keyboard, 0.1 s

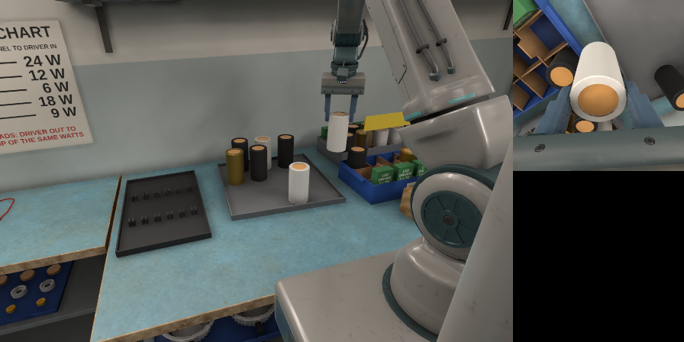R 229 265 849, 2 99 10, -98 0 20, 55. Base. Camera 486, -1 45 89, 100 3 0

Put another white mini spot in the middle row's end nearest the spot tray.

> d19 r3 s9 x10
